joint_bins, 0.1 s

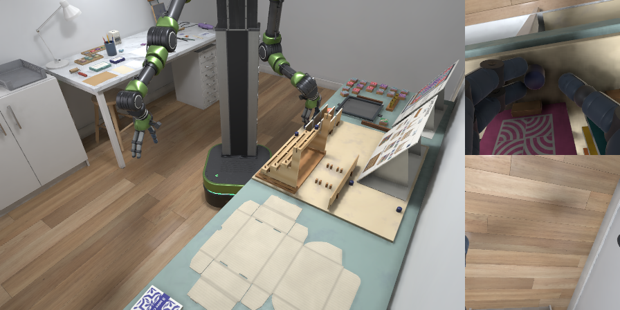R joints 10 53 22 2 -104 3, 691 -326 137, 19 -3 -98, 96 -22 19, 126, tips 0 -75 146, 12 74 147, -12 74 147. L joints 31 -16 102 -39 -95 -77, 263 413 32, 0 0 -100, -70 71 0, 27, tips 0 23 146, 12 -21 147, -12 -21 147. Torso joints 698. Base. Camera 1711 167 914, -78 -10 -61, -10 99 -3

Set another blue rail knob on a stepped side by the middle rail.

128 128 128 128 128 128 255 128 128 128 128 128 128 128 128 128 128 128 128 128 128 128 50 128 126 128 128 129 128 128 130 128 128 128 128 128
